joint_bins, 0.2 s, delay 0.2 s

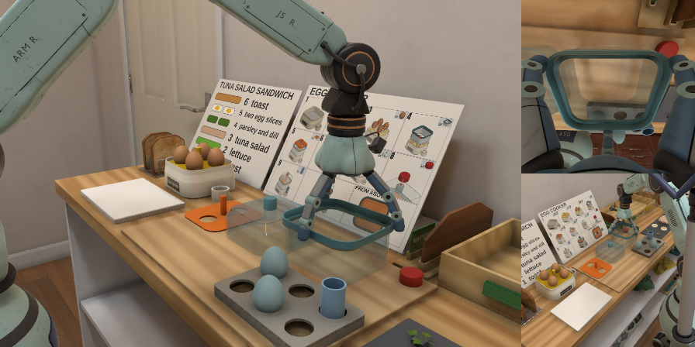R joints 25 30 86 4 57 89, 495 -231 93, 1 0 -100, -44 -90 0, 142, tips 0 -91 141, 80 46 140, -78 44 142. Torso joints 280. Base. Camera -43 -716 395, 58 76 -30, 80 -60 0

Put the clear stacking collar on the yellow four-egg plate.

118 118 126 127 141 141 255 128 128 128 128 128 128 128 128 128 128 128 128 128
